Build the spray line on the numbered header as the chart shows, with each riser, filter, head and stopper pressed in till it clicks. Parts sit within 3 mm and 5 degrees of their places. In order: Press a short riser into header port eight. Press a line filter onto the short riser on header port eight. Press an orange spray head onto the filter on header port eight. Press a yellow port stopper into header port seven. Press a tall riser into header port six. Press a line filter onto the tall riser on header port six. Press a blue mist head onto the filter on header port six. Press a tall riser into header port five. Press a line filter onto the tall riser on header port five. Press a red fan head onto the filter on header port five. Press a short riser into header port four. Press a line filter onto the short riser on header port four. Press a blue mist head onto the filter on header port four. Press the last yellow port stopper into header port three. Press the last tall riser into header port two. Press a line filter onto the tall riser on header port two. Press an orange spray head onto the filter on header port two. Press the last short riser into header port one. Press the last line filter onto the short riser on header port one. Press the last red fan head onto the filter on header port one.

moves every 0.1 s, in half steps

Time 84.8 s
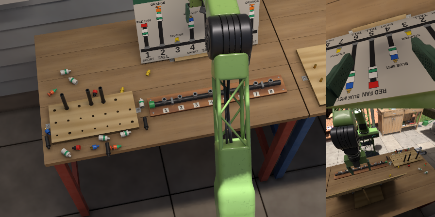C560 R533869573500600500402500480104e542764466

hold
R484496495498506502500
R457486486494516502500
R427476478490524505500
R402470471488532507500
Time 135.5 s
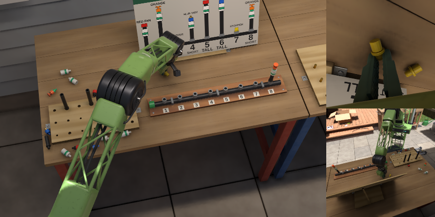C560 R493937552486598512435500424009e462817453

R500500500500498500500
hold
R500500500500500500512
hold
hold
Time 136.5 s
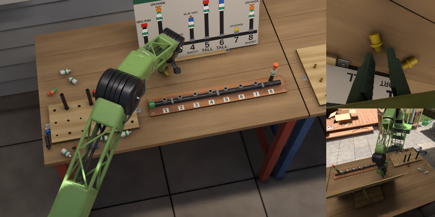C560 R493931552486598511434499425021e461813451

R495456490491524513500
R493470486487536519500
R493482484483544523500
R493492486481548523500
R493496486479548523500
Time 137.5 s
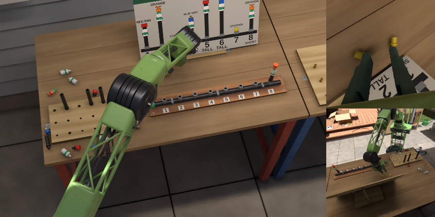C560 R489923545453588504412453501029e471818449

R496502494479544525500
R496500496479544525500
R500498496479544525500
R502498496477544525500
R500500500477544525500
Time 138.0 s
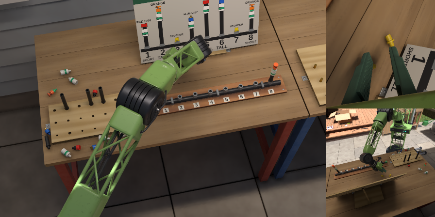C560 R489923544437577511435440547029e478822447

R500500502477544525500
R504500502477544525500
R504500504475544525500
R504500506475544525500
R504500506477544525500
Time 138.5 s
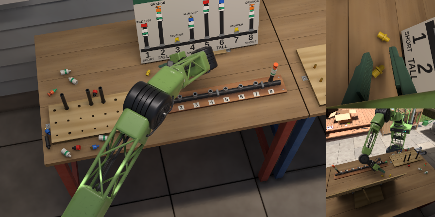C560 R490923545427564523477445580029e484824445

R506500506477542525500
R508498508475542525500
R508500508475542527500
R509498510475542527500
R511500509475542525500
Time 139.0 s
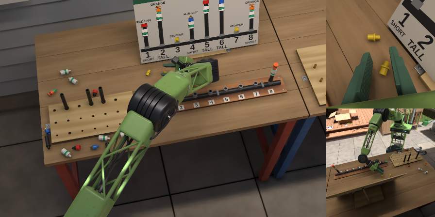C560 R492922547425553540525466591029e487823442

R511500509475542525500
R511498509477540525500
R511500509479536523500
R508498508483530519500
R506500506487522513500
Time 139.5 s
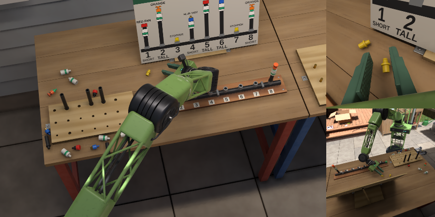C560 R494922550431547555560495580029e488820440

R504500504490514509500
hold
hold
hold
R500518500500500500495
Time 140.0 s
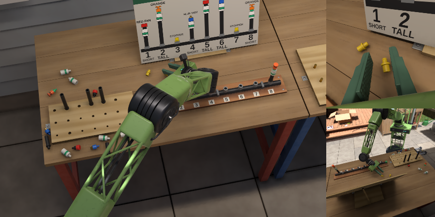C560 R495922550433547557565500576029e488819440

R500536502
R500544502
R500538500502500500500
R500528500
R500518500
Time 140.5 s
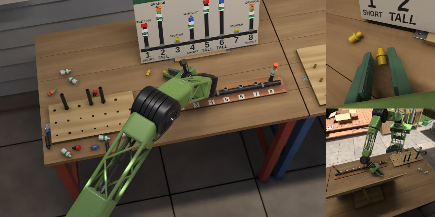C560 R495932550433546558565500576024e489826442

hold
R500502500
R500500500500500500475
R500500500
hold
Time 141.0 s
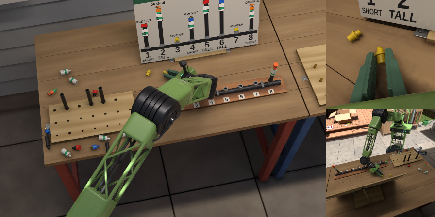C560 R495933550433546558565500576013e490826442

hold
R500498500
R500488500
R500474500
R500452500
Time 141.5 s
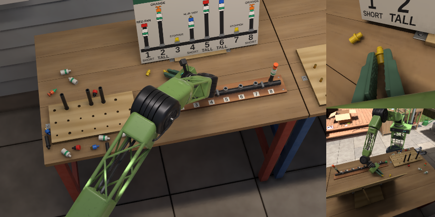C560 R495930550433546558565500576012e489824442

R500440500
R500458498
hold
hold
hold
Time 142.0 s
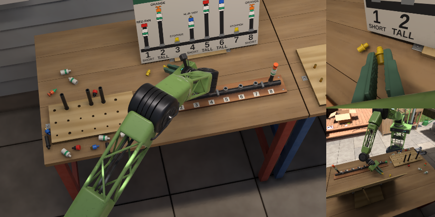C560 R495922550433546558565500576012e488819440

hold
R522498495497496486500
R545496486495490472500
R565494479494486462500
R579496476492482454500
